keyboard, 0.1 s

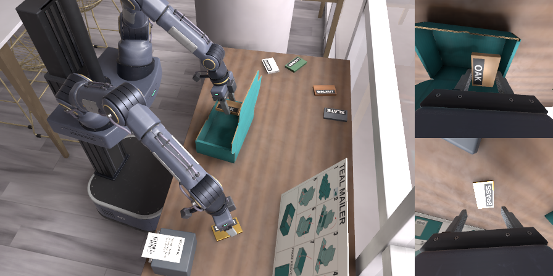R 13 1032 482, 25 97 9, -32 0 95, 79. L 36 994 927, 25 97 -9, 35 -1 94, 54. Base. Camera 1112, -4 79 61, 100 5 0

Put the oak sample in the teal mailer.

L> s2 x10
